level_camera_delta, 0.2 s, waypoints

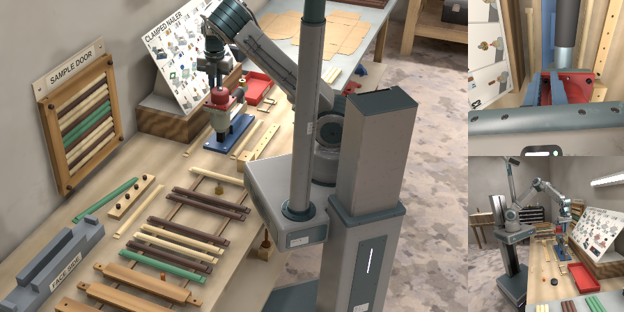R -66 989 1719, 0 100 0, 95 0 -32, 13. Base. Camera 1179, 0 59 81, 100 1 0

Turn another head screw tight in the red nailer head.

R499499499500447500500 B500500500
